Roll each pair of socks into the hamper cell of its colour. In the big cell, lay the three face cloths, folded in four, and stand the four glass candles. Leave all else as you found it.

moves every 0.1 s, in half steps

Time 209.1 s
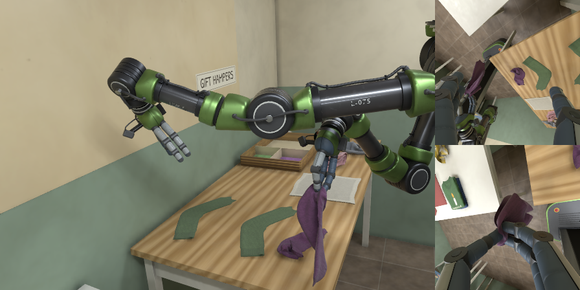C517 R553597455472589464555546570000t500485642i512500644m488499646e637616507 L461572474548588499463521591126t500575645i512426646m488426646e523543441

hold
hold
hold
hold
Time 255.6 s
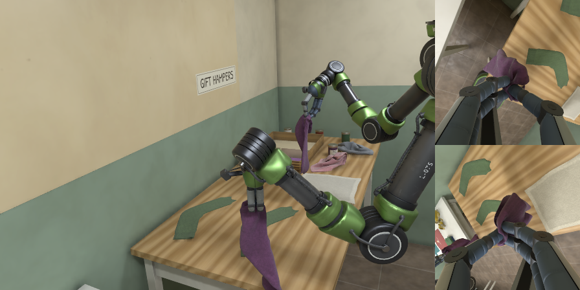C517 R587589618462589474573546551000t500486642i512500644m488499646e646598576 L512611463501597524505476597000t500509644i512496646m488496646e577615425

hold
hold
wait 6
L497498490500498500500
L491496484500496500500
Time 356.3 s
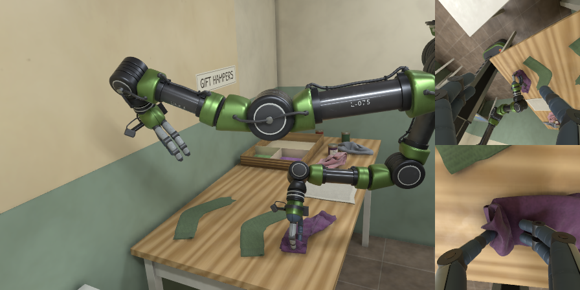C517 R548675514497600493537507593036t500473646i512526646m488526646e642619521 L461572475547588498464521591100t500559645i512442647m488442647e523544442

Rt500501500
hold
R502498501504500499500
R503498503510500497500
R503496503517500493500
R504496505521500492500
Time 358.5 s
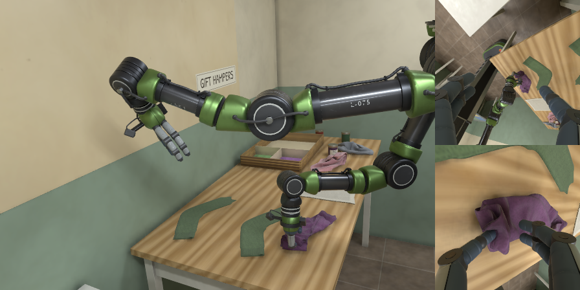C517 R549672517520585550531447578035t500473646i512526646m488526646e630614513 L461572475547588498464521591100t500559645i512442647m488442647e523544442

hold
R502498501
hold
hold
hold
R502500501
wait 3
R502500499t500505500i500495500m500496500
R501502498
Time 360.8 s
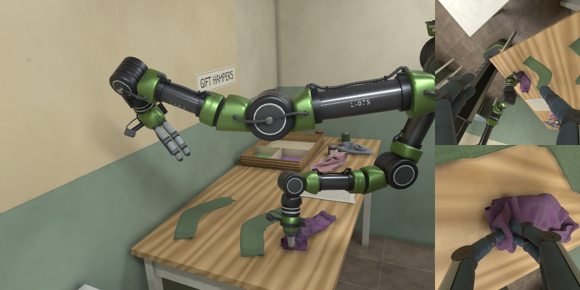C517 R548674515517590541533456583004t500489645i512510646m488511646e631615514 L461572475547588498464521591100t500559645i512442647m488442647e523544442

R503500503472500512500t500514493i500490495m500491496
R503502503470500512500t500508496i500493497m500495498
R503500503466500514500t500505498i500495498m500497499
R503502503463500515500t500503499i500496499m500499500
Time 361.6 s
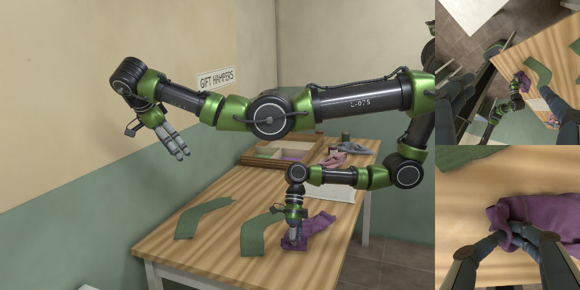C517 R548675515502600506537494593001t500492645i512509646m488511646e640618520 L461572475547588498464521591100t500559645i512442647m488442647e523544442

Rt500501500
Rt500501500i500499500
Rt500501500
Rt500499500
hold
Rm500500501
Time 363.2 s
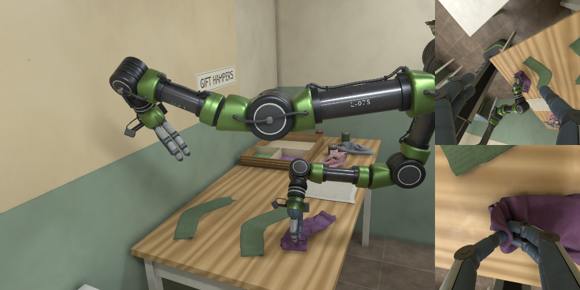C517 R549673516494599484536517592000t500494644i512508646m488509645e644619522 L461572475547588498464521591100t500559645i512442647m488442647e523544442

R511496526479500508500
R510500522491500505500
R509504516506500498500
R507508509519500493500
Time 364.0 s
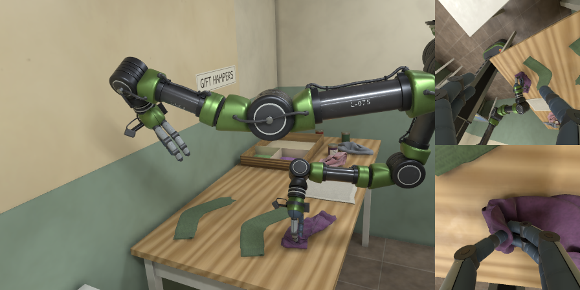C517 R550675520498600494537506593000t500494644i512508646m488509645e644619522 L461572475547588498464521591100t500559645i512442647m488442647e523544442

R502502501510500497500
R502500501
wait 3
Rt500517490i500486493m500488494
Rt500502497i500498498m500499499
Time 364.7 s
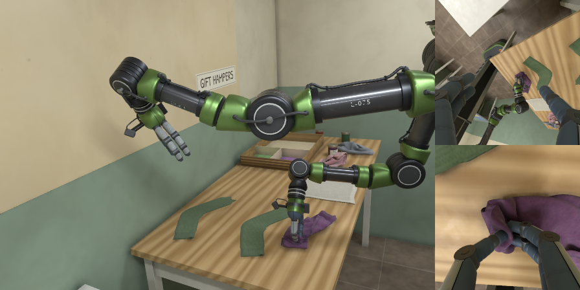C517 R550675520499600497537503593000t500494644i512508646m488509645e643619522 L461572475547588498464521591100t500559645i512442647m488442647e523544442

Rt500485501i500513501m500512501
Rt500480502i500518501m500517502
Rt500478503i500519502m500518502
Rt500487501i500510501m500510501
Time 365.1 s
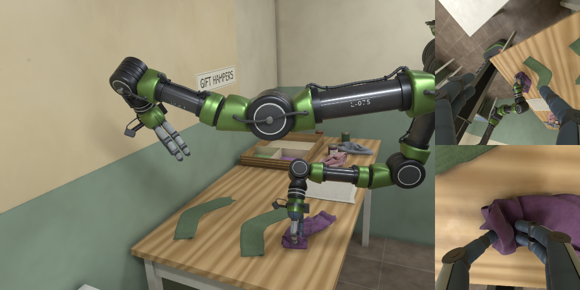C517 R550675520499600497537503593029t500476645i512523646m488522646e643619522 L461572475547588498464521591100t500559645i512442647m488442647e523544442

Rt500496500m500504500
Rt500501500
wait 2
R502498501
R503498503504500499500
R504498505509500495500
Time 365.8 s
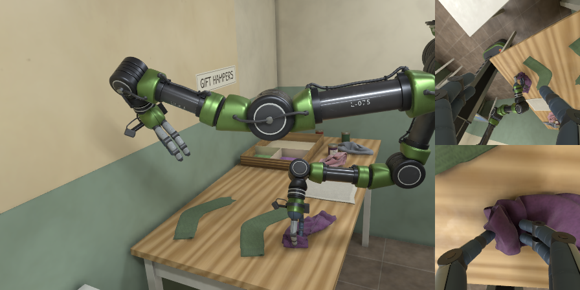C517 R551675520499600497537503593036t500473646i512526647m488526646e643619522 L461572475547588498464521591100t500559645i512442647m488442647e523544442

R504496507513500494500
R504496507515500494500
R506496507515500496500
R506496507513500496500
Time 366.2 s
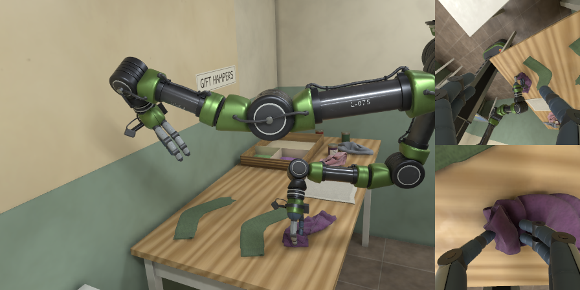C517 R551674522502600505537495593036t500473646i512526647m488526646e642619522 L461572475547588498464521591100t500559645i512442647m488442647e523544442

R506496507512500497500
R505498509509500495500
R504498507507500496500
R504498507509500495500
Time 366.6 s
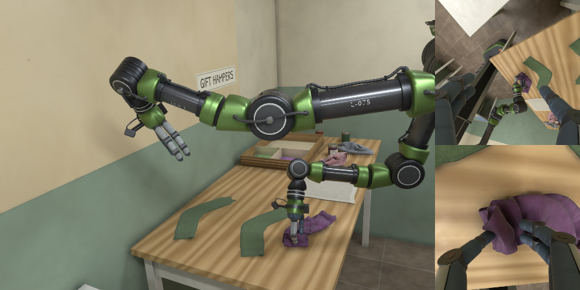C517 R551674523504599511537489592036t500473646i512526647m488526646e642618521 L461572475547588498464521591100t500559645i512442647m488442647e523544442

R505496503515500494500
R504494501521500492500
R502494499523500492500
R502494499523500492500
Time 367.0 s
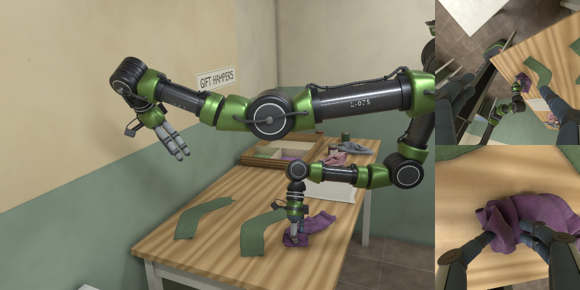C517 R552674524508598520536479591037t500473646i512526647m488526646e640618520 L461572475547588498464521591100t500559645i512442647m488442647e523544442

R502492499523500492500
R502492499517500495500
R502494499512500497500
hold
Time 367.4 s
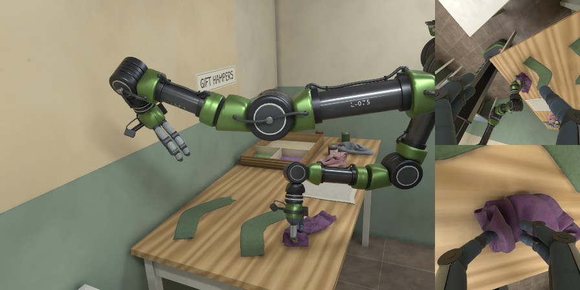C517 R552673524512595530535468588037t500473646i512526647m488526646e638617519 L461572475547588498464521591100t500559645i512442647m488442647e523544442

hold
hold
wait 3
R502496501
R503494503
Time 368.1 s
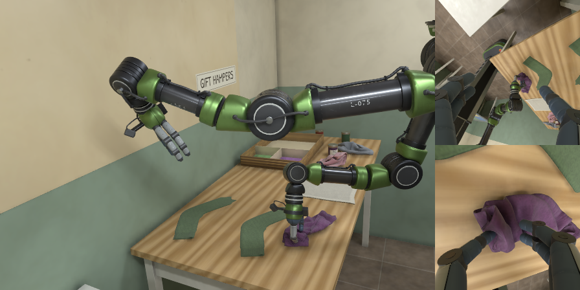C517 R552672524512594531535467588037t500473646i512526647m488526646e638617519 L461572475547588498464521591100t500559645i512442647m488442647e523544442

R504488505
R504486507
R507484509
R507486510
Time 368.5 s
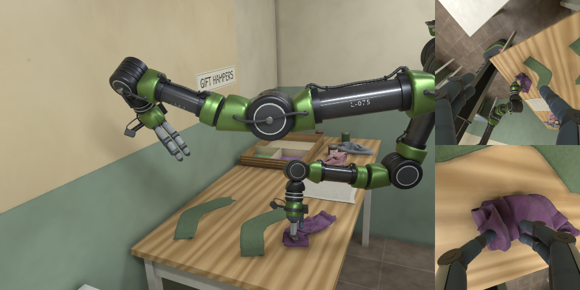C517 R552670525512594531535467588037t500473646i512526647m488526646e638617519 L461572475547588498464521591100t500559645i512442647m488442647e523544442

R508488512
R508490514
R509492516
R509492518
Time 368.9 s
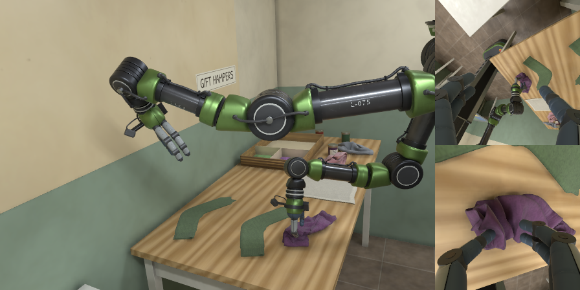C517 R553669527512594531535467588037t500473646i512526647m488526646e639618519 L461572475547588498464521591100t500559645i512442647m488442647e523544442

R509494518
R509494518
R509496518
R509496518
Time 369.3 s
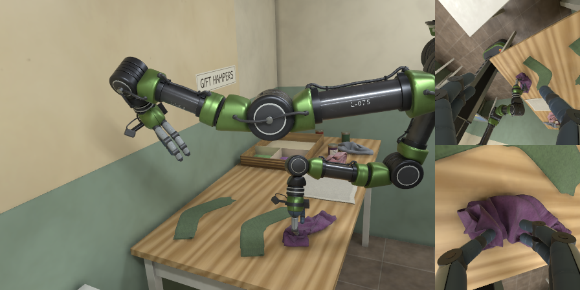C517 R554668530512594531535467588037t500473646i512526647m488526646e640618520 L461572475547588498464521591100t500559645i512442647m488442647e523544442

R506496515
R506498513
R504498507
hold
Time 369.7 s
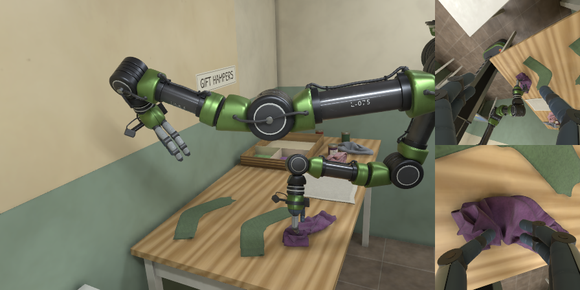C517 R555668531512594531535467588037t500473646i512526647m488526646e640618520 L461572475547588498464521591100t500559645i512442647m488442647e523544442

hold
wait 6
R502490499494498502500t500493500i500507500m500507500
R501482498489498505500
R497472490483496507500
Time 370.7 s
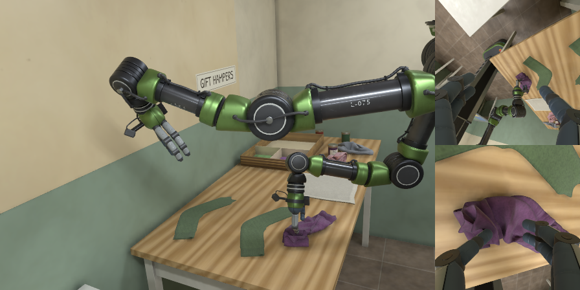C517 R555667531511596527535471589047t500467646i512532647m488532646e640618521 L461572475547588498464521591100t500559645i512442647m488442647e523544442

R494468479477494508500
R490476465479496508500
R487486454483498507500
R484496444487498506500
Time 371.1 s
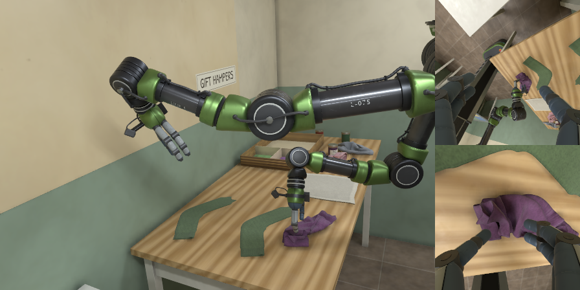C517 R553663525506598518534481592050t500466646i512533647m488533646e640618521 L461572475547588498464521591100t500559645i512442647m488442647e523544442

R483500440488498503500
R483502440488500503500
R484502442490500503500
R486504450492500502500
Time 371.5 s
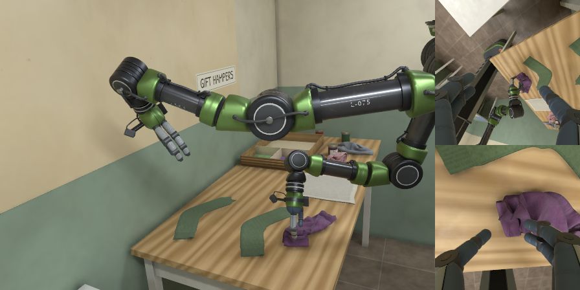C517 R549664516505599512533487593050t500466646i512533647m488533646e639618520 L461572475547588498464521591100t500559645i512442647m488442647e523544442

R489502461495500504500
R495502474
R499500488496500501500
R501500496498500501500
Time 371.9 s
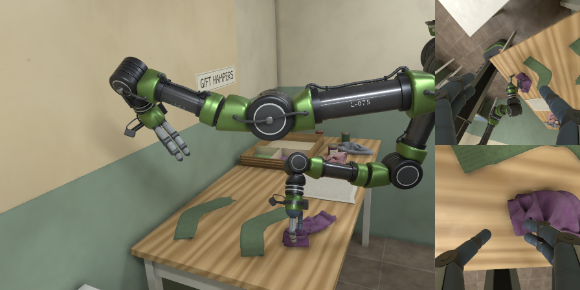C517 R548664511504599510534489594050t500466646i512533647m488533646e638617519 L461572475547588498464521591100t500559645i512442647m488442647e523544442

hold
hold
R502504501500502500500
R501512504502506499500
R500522508504510499500
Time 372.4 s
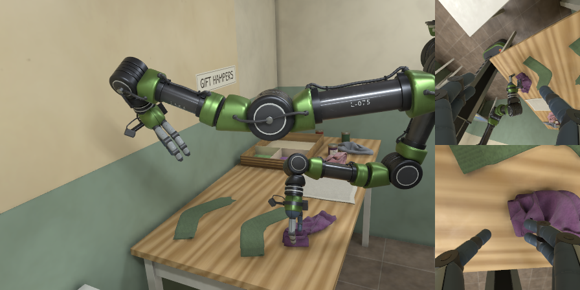C517 R548666512504599510535489593050t500466646i512533647m488533646e638617519 L461572475547588498464521591100t500559645i512442647m488442647e523544442

R497530513506514498500
R498534515506516498500
R498536515506516498500
R500536516506512498500
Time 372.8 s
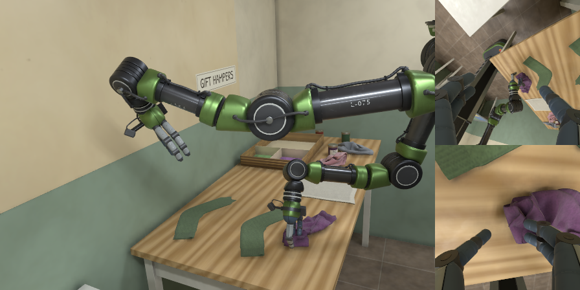C517 R547671514507599513543485589050t500466646i512533647m488533646e638617519 L461572475547588498464521591100t500559645i512442647m488442647e523544442

R504534515
R506530515
R508524512
hold
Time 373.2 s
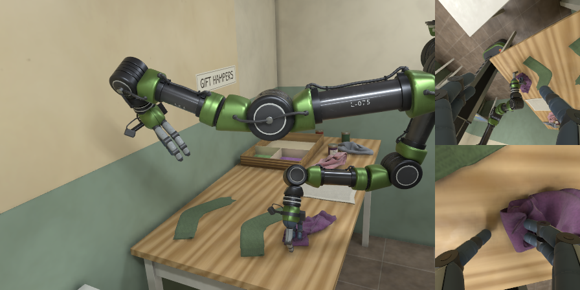C517 R548676516507599514544484588050t500466646i512533647m488533646e638617519 L461572475547588498464521591100t500559645i512442647m488442647e523544442

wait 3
Ri500501500
Rm500501501
R505502503t500505500i500495500m500496501
R505502505502500499500
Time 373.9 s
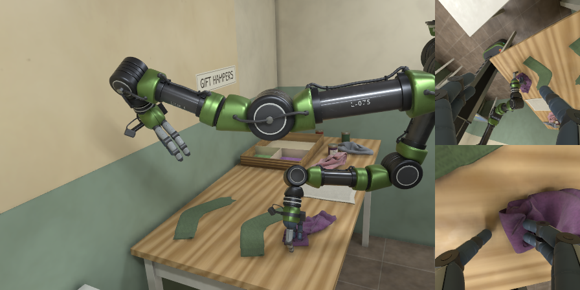C517 R548676516507599515544484588046t500468646i512531646m488531647e638617519 L461572475547588498464521591100t500559645i512442647m488442647e523544442

R507502509t500505500m500495500
R507502509503500497500t500506500i500495501m500494500
R507502509505500496500t500506500m500494500
R507502509505500496500t500506500i500495500m500495500
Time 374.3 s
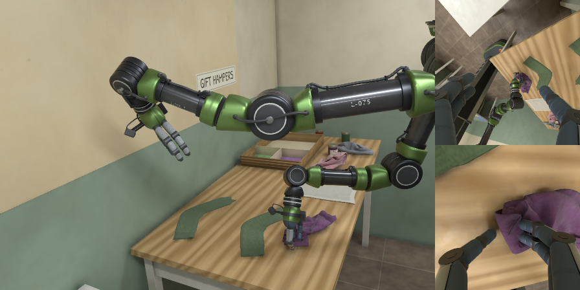C517 R548676518509598517544481588033t500475646i512525647m488525647e638617519 L462572475547588498464521591100t500559645i512442647m488442647e523544442

R507502509t500506500i500495500m500495500
R507500509500500500500t500506500i500495500m500495500
R507500509495500504500t500506500i500495500m500495500
R509498510488500508500t500506500i500496500m500495500
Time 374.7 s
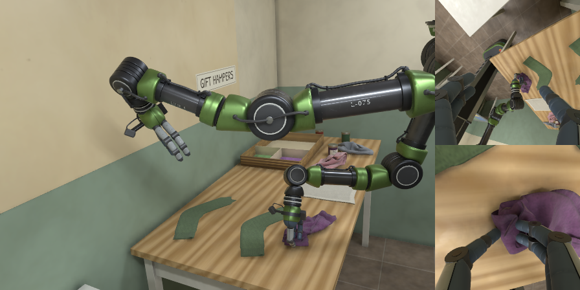C517 R549676519508598517544481588021t500482646i512520646m488520647e639617519 L461572475547588498464521591100t500559645i512442647m488442647e523544442

R510496512478500510500t500506500i500496500m500495500
R510494512473500514500t500506500i500496500m500495500
R508496512473500514500t500506500i500496501m500495500
R508498512476500511500t500506500i500496501m500495500
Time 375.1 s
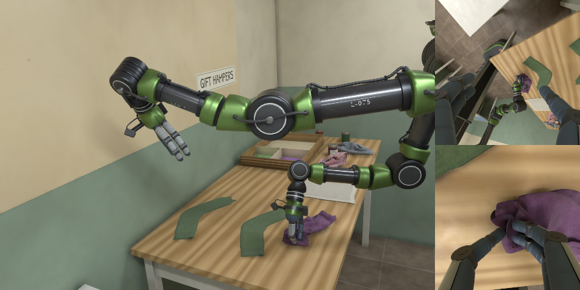C517 R550675520502600504545496589009t500489646i512515646m488514647e642619521 L462572475547588498464521591100t500559645i512442647m488442647e523544442

R507498509484500509500t500506499i500496500m500495500
Rt500506499i500495500m500495500
Rt500506499i500495500m500495500
Rt500505500m500495500
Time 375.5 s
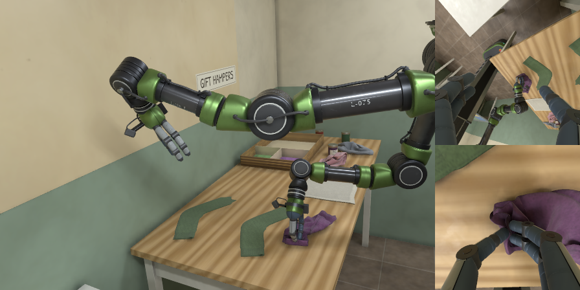C517 R550675521499600499545501589000t500495646i512511647m488510647e644619522 L462572475547588498464521591100t500559645i512442647m488442647e523544442

R502502501498500501500t500505500i500495500m500495500
Ri500495500m500494500
Ri500494499m500494499
Rt500502499i500496499m500493499
Rt500508496i500494497m500494497
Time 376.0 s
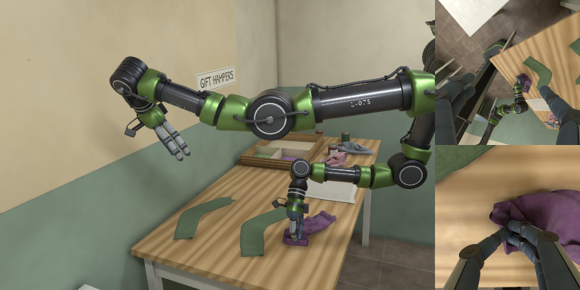C517 R550675521499600498545502589000t500495647i512509647m488506648e644619522 L462572475547588498464521591100t500559645i512442647m488442647e523544442

Rt500517491i500487494m500488494
Rt500525485i500481491m500482490
Rt500526484i500479490m500481490
hold
Rm500484491
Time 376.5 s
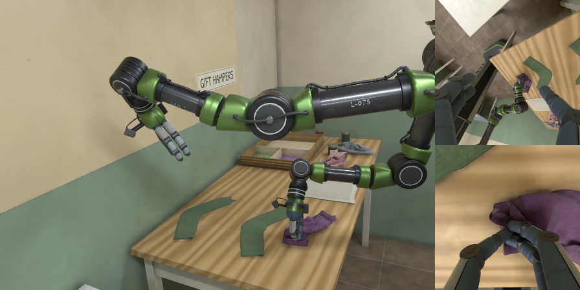C517 R550675521499600498545502589000t500498646i512509647m488502645e644619522 L462572475547588498464521591100t500559645i512442647m488442647e523544442

hold
R504498501496500501500
R505494503490500503500
R505490505483500507500
R507484509474500511500
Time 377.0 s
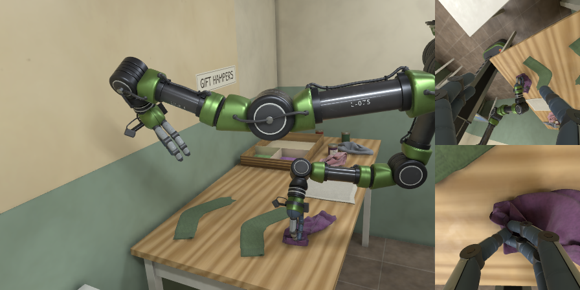C517 R550674521497600494545506589000t500498645i512509647m488502645e645619522 L461572475547588498464521591100t500559645i512442647m488442647e523544442

R508480512469500517500
R509482518466500518500
R513488523464500519500i500479490
R516492527464500519500
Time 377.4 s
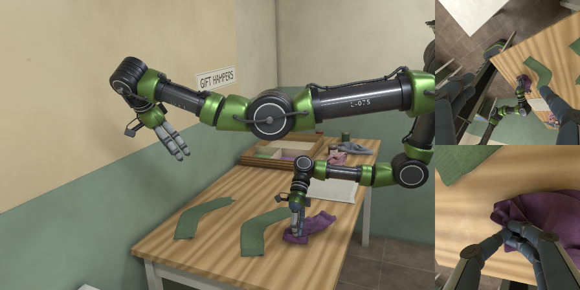C517 R551672523488597477544526586000t500498645i512509647m488502645e648620524 L461572475547588498464521591100t500559645i512442647m488442647e523544442

R515498525473500514500
R512502521491500505500
R509506516509500495500
R508508512524500489500
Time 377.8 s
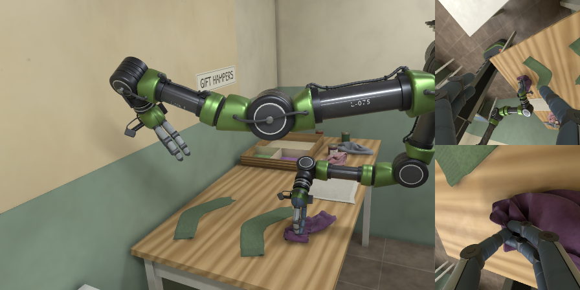C517 R553672527484594468542535583000t500498645i512509647m488502645e649620525 L462572475547588498464521591100t500559645i512442647m488442647e523544442

R507508509529500486500
R506506507528500488500
R504504505520500490500
hold
